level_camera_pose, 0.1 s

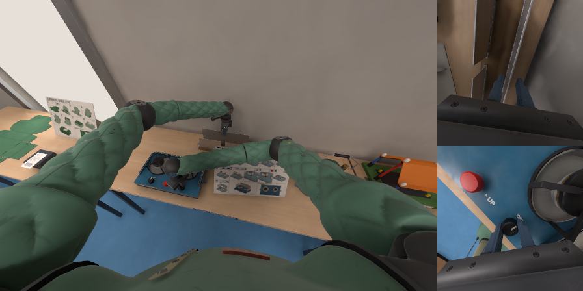R -212 791 368, 0 100 1, 58 0 81, 31. L 47 737 755, 0 100 0, 20 0 98, 26. Base. Head -4 49. Camera 859, 0 76 65, 100 0 0
R447698342500600501558500581031 L512684439500600500520500598026 B500500500 E500500

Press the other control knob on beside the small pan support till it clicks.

R447698342500600501558499581000 L512684438500600500520500598026
